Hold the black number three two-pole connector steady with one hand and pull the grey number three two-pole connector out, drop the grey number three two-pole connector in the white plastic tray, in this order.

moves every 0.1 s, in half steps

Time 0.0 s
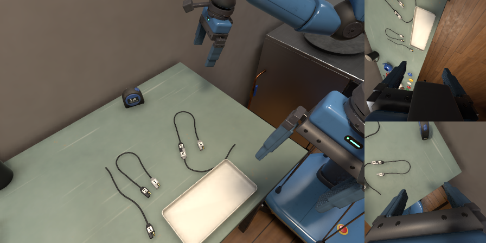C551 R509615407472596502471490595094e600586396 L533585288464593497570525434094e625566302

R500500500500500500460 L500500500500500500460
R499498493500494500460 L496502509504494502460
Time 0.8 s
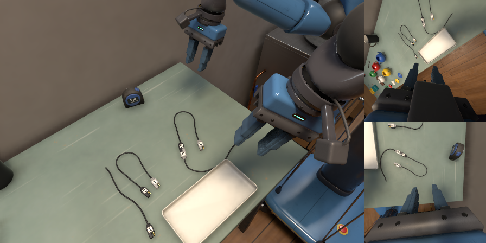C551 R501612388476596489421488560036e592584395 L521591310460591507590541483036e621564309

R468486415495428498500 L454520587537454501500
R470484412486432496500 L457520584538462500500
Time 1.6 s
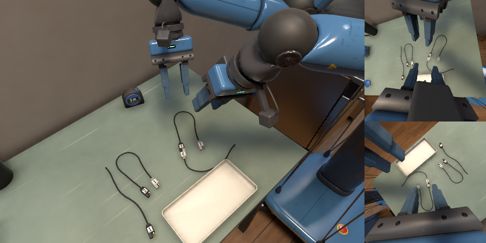C551 R490606354509589455402501482036e563572390 L505599340456585528586531540036e611553317

R500496491496494500500
R503498499 L502498501502500501500
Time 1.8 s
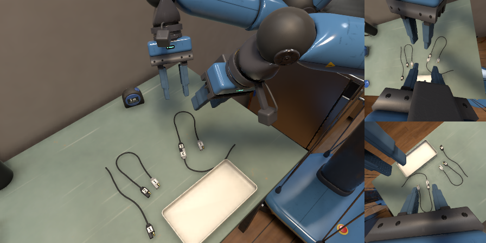C551 R490606353509588454402500481036e562572389 L505599340456585529586531540036e611553318

hold
hold
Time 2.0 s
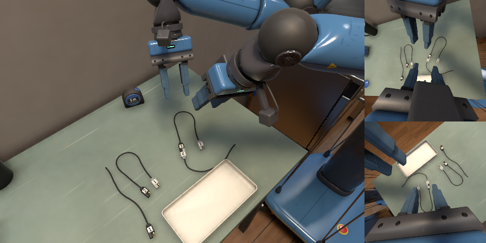C551 R490606353509588454402500481036e562571389 L505599340456585529586531541036e611553318

R500504500 L500504500
R500512500e502514501 L500512500e500512500
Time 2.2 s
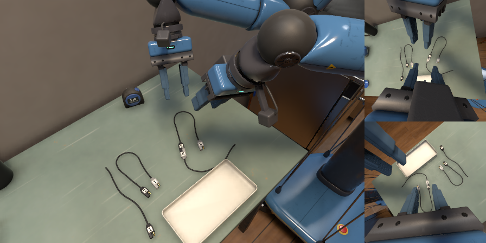C551 R490607353509588454402500481036e562572389 L505600340456585529586531540036e611553318

R500524500e502526501 L502524501e500526500
R500534500e502536501 L502534501e500536500
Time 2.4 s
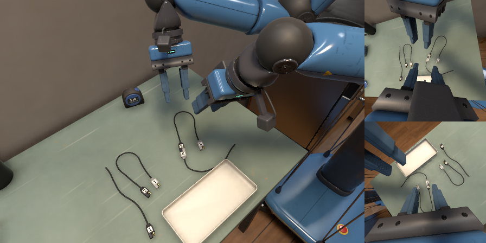C551 R490610353509588454402500481036e562574389 L505603340456585529586531540036e611555318

R500542500e502540501 L500542500e500540500
R500552500e504544502 L500552500e500542500
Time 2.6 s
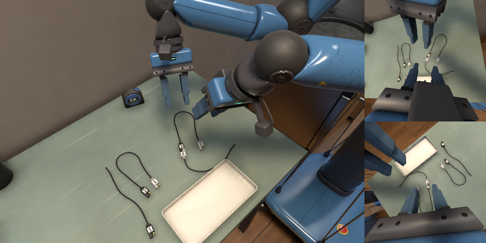C551 R490615353509588454402500481036e562579389 L505609340456585529586531540036e611560318

R500548500e502544501 L500548500e500542500
R500542500e502542501 L500542500e500542500
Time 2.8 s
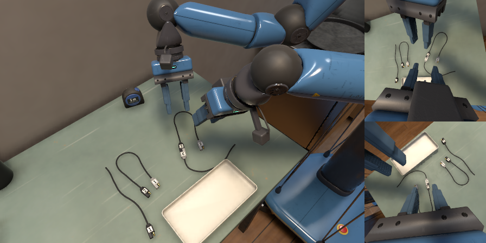C551 R490621353509588454402500481036e562584389 L505614340456585529586531540036e611565318

R500540500e502542501 L500540500e500540500
R502536501e502542501 L500536500e500540500
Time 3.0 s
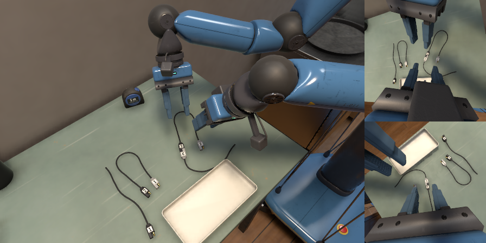C551 R490626353509588454402500481036e562588389 L505619340456585529586531540036e611569318

R502536501e502542501 L500536500e500542500
R500542500e502542501 L501542498e500542500
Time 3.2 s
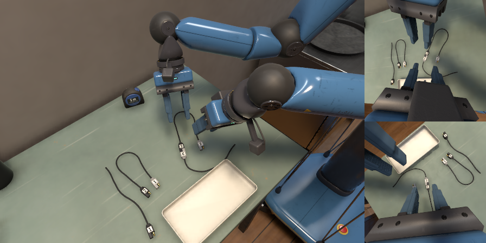C551 R490630354509588454402500481036e562593389 L505623340456585529586531540036e611574318

R500544500e502542501 L500544500e500542500
R500540500e502542501 L500540500e500542500
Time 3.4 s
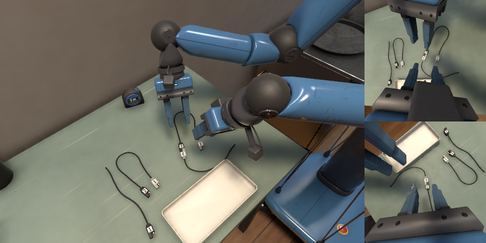C551 R490635353509588454402500481036e562598389 L505628340456585529586531540036e611578318

R500540500e502542501 L502540501e500542500
R500538500e500540500 L502538501e500542500
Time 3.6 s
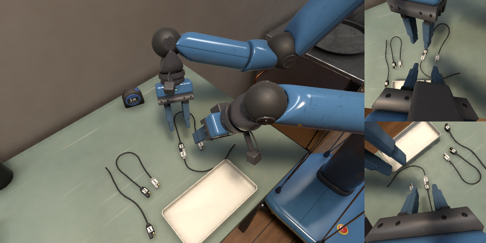C551 R490639353509588454402500481036e562602389 L505633340456585529586531540036e611583318

R500538500e502542501 L500538500e500540500
R500540500e502542501 L500540500e500540500
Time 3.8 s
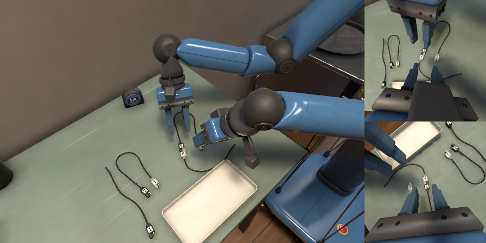C551 R490644353509588454402500481036e562607389 L505637340456585529586531540036e611588318

R500538500e502542501 L500538500e500542500
R500532500e500542500 L500532500e500542500
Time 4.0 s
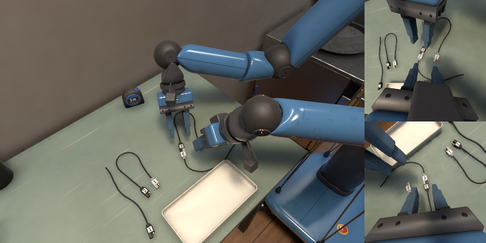C551 R490648353509588454402500481036e562611389 L505641340456585529586531540036e611592318

R500520500e500532500 L500520500e500532500
hold
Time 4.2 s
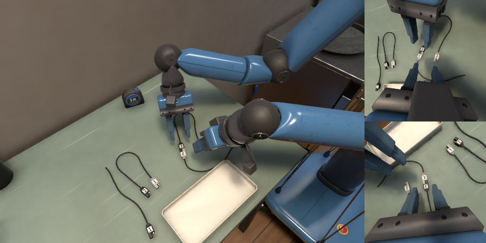C551 R490650353509588454402500481036e562615389 L505643340456585529586531540036e611596318

hold
hold
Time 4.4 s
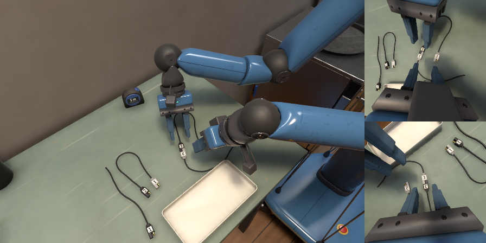C551 R490649353509588454402500481036e562615389 L505643340456585529586531540036e611596318

hold
hold
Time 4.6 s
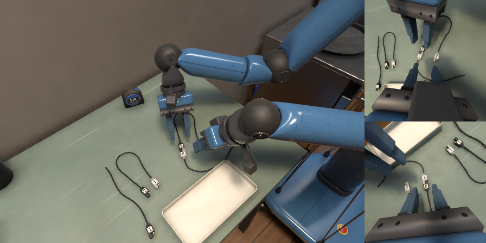C551 R490650353509588454402500481036e562615389 L505643340456585529586531540036e611596318

R502514496
R501526494500498500500
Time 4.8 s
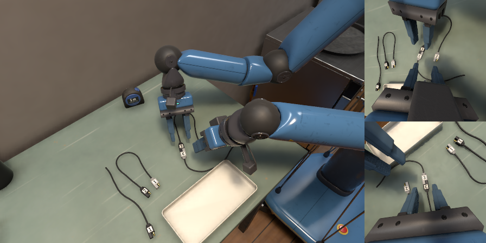C551 R490652353509588454402500481036e562615389 L505643340456585529586531540036e611596318

R501532492
R502534490499498502500
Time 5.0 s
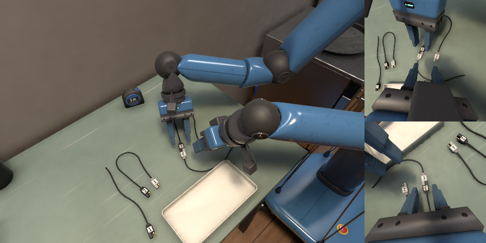C551 R490655352510588454402500480036e563616389 L505643340456585529586531540036e611596318

R501528492
R502518496500500500500
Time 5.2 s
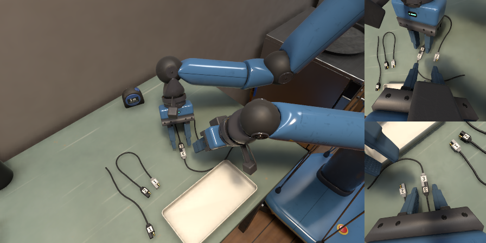C551 R490658351509588454402500479036e563616389 L505643340456585529586531540036e611596318

hold
hold
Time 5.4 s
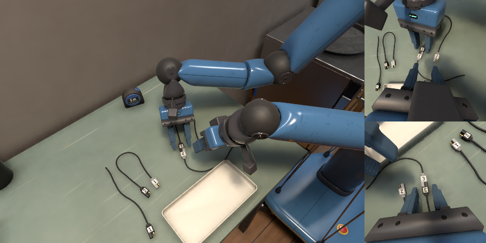C551 R490659351509588454402500480036e563616389 L505643340456585529586531540036e611596318

R500500500500500500464
hold
hold
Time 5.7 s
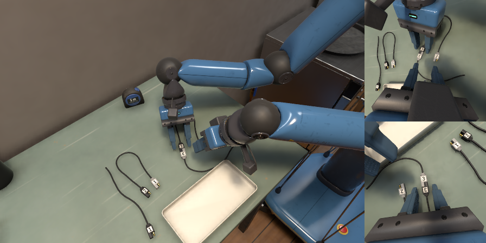C551 R490659351510588454402500480033e563616389 L505643340456585529586531540036e611596318

hold
hold
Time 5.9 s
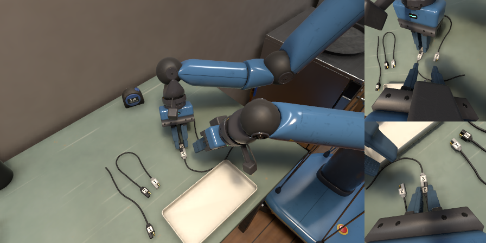C551 R490659351509588454402500480016e563616389 L505643340456585529586531540036e611596318

hold
hold
R501494498
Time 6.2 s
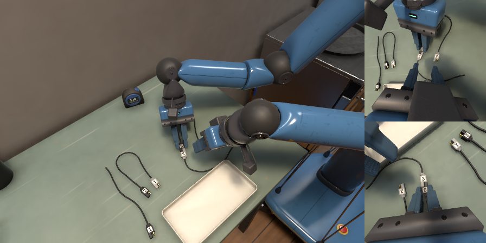C551 R490659351510588454402500480015e563616389 L505643340456585529586531540036e611596318

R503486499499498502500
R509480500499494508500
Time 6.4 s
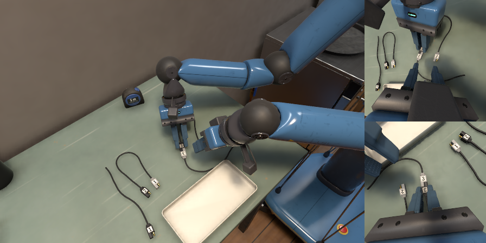C551 R490657351509588454402499479015e563616389 L505643340456585529586531540036e611596318

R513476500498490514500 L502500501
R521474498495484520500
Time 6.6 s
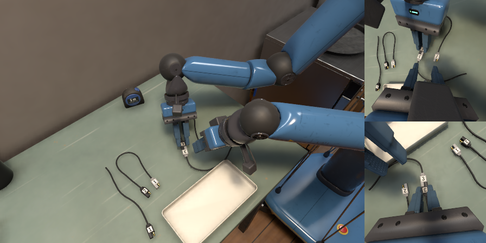C551 R492655351506588453403494475015e566618389 L505643340456585529586531540036e611596318

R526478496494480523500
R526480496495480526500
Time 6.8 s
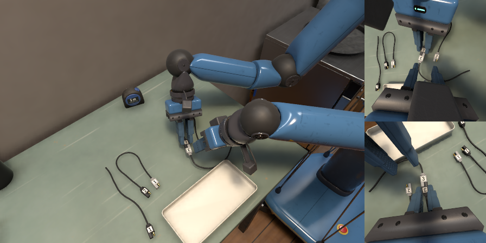C551 R494652351502588452406484469017e570620389 L505643340456585529586531540036e611596318

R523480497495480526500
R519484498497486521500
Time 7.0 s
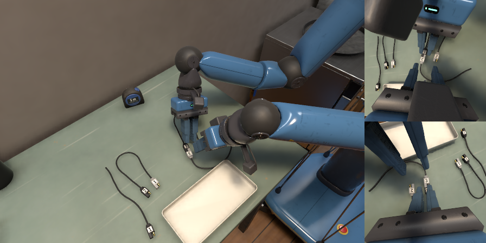C551 R497650350496587450411474462006e575622390 L505643340456585529586531540036e611596318

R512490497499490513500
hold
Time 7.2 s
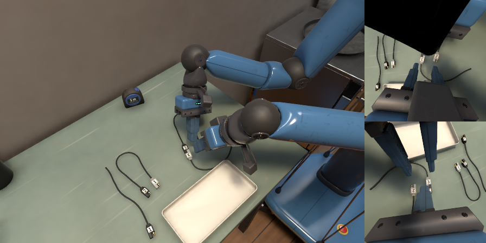C551 R499649350493586449414469459000e577623390 L505643340456585529586531540036e611596318

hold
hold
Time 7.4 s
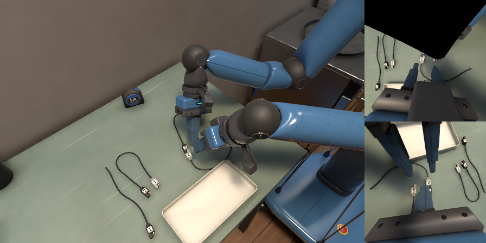C551 R499649350494586449415469458000e577623390 L505643340456585529586531540036e611596318

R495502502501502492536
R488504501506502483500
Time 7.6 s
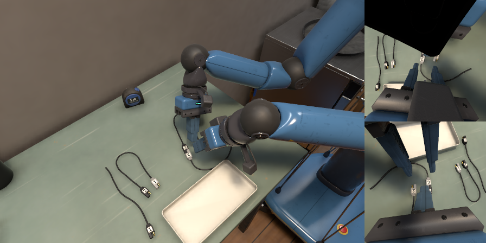C551 R498649350496586450414471458000e576623390 L505643340456585529586531540036e611596318

R479506503509504471500
R474508504510506463500
